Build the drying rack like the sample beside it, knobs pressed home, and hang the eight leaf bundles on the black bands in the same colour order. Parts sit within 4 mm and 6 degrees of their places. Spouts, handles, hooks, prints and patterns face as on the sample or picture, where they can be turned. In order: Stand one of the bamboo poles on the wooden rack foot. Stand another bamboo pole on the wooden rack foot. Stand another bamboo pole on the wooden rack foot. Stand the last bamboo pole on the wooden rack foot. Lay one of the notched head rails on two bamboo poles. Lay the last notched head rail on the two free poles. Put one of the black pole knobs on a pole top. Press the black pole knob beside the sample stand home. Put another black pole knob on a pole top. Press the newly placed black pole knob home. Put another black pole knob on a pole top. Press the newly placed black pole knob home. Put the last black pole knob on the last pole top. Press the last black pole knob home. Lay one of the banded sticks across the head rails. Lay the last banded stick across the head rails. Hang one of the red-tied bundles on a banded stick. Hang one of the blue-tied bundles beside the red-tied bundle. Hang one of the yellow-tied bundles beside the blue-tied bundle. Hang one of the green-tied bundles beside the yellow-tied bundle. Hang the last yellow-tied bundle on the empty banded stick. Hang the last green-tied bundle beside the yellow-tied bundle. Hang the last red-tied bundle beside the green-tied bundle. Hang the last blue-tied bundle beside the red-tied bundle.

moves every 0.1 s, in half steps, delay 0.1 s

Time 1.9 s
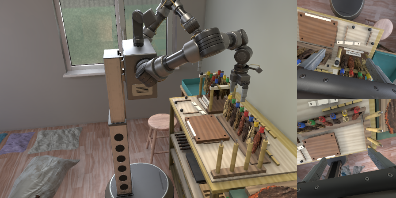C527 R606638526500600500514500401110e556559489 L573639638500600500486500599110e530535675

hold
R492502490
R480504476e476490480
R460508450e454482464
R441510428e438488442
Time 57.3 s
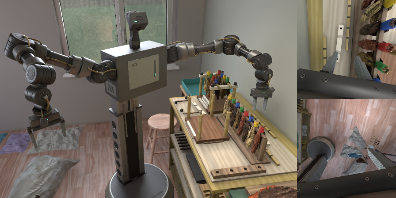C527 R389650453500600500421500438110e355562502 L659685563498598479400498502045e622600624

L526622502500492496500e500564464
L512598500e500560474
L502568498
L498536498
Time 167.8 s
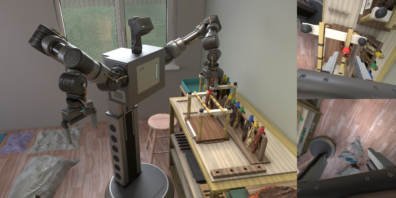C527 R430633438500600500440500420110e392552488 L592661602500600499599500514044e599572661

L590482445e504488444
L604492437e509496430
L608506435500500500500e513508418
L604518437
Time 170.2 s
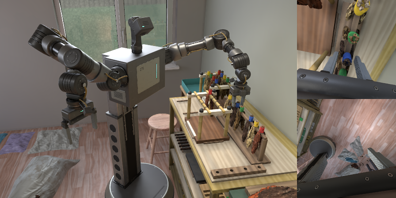C527 R430633438500600500440500420110e392552488 L629683579500600500599500514044e609591633

L500500500500500500500
hold
hold
hold
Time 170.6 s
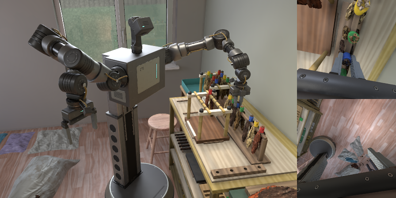C527 R430633438500600500440500420110e392552488 L630683579500600500599500514021e609591633

hold
hold
L500480500
L500454500
L500426500
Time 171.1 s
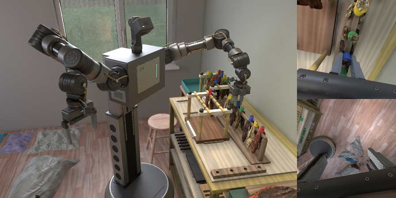C527 R430633438500600500440500420110e392552488 L630680579500600500599500514021e609590633

L500408500
L500386500e472434500
L500374500e458414494
L496370502e452410492
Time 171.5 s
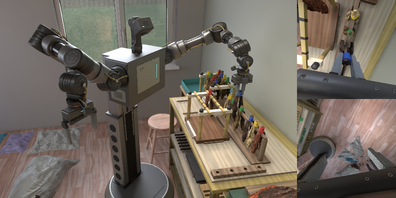C527 R430633438500600500440500420110e392552488 L630660579500600500599500514021e605580634

L486378504e448412492
L462402512e452428512
L436426520e456436534
L406458531500500502500e464452556
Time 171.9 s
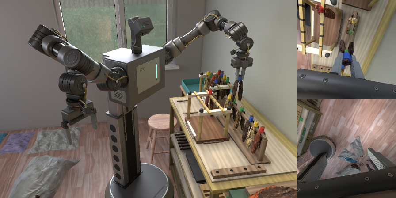C527 R430633438500600500440500420110e392552488 L624637580501600500599499514021e594562634

L384478537e473468568
L380494539e483486566
L392498533e488492554
L426504521
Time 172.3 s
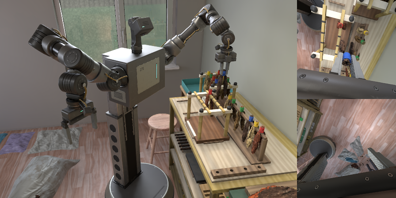C527 R430633438500600500440500420110e392552488 L601632588501600500599499514021e588555647

L460508510
L484508504
hold
L500500500500500502500
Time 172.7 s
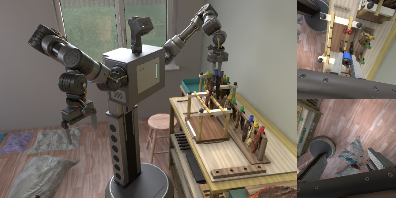C527 R430633438500600500440500420110e392552488 L594633590500600500599500514021e588554652

hold
hold
L498518498
L496540496
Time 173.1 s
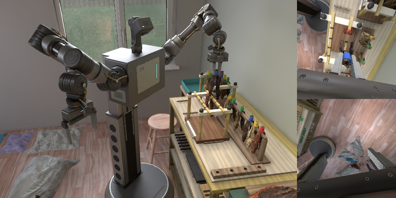C527 R430633438500600500440500420110e392552488 L593633590500600500599501514021e588555652

L498564498
L500578500e530536488
L500598502e536546482
L498608500e540554476
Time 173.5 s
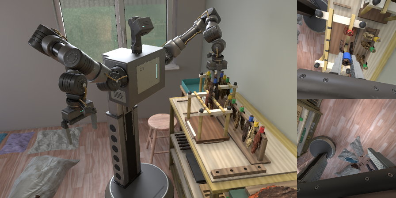C527 R430633438500600500440500420110e392552488 L593647589499600500599501514021e593560650

L498598500e536552476
L500580500
L498558500e526544488
L498540500e524544494
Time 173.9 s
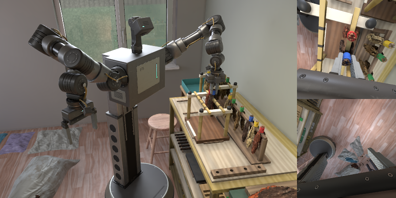C527 R430633438500600500440500420110e392552488 L593667589499600500599501514021e600571646

L500518500e514528498
L500506502500500500523
hold
hold
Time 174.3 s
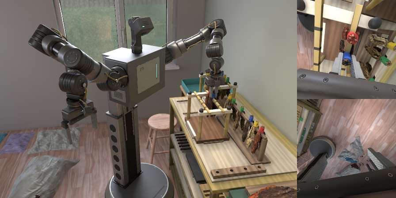C527 R430633438500600500440500420110e392552488 L593671589499600500599501514023e604577645

hold
hold
hold
hold
hold
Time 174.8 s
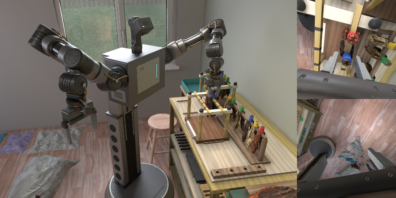C527 R430633438500600500440500420110e392552488 L593671589499600500599501514044e604577645

L500478500
L500456498
L502446496
L508450490
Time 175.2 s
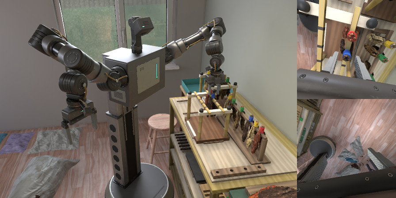C527 R430633438500600500440500420110e392552488 L593665589499600500599501514044e602574646

L526458462496500500500
L547468432492500498500e494488462
L563480406490500498500e498494440
L571488393488500498500e499502428
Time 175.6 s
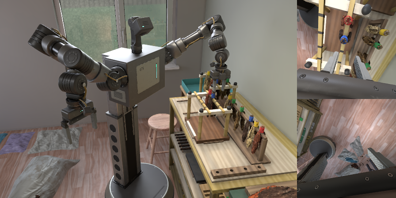C527 R430633438500600500440500420110e392552488 L600657579500600496599501514044e600570643

L575494389486500498500e499510422
L575498389486500498500
L575502387486500496500
L575506387486500496500
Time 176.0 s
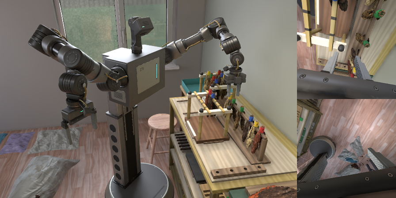C527 R430633438500600500440500420110e392552488 L615655556500599487599501514044e600572627

L575514389486500496500
L575522389486498498500
L567536399488498498500e481554398
L555548416490500496500
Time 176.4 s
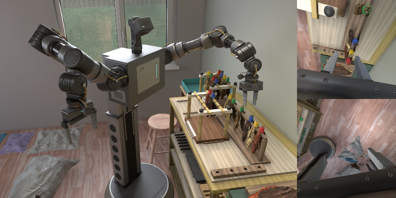C527 R430633438500600500440500420110e392552488 L630658533501598478599502514044e598580606

L538554444
L520548474496500498500
L508530492
hold
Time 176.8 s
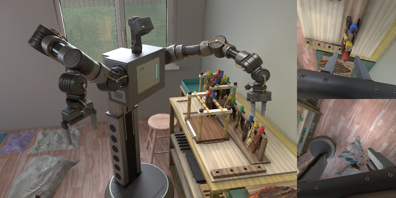C527 R430633438500600500440500420110e392552488 L637668523502597475599501514044e595591592

hold
hold
hold
L502516500
